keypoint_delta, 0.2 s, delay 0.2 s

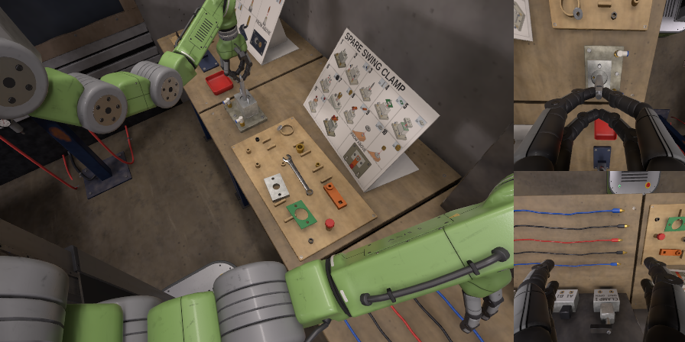R 233 548 119, 0 100 0, -46 0 89, 126, tips 18 -74 147, 18 74 147, -18 74 147, -18 -74 147. L -155 656 828, 0 100 0, -89 0 -45, 4, tips 18 9 146, 18 -11 146, -18 -5 145, -18 4 146. Base. Camera 817, -11 83 54, 99 14 0

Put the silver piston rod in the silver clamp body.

R500500500 L500511499503500503495500499t500477487i500534480m500529481r500470480 B500500500
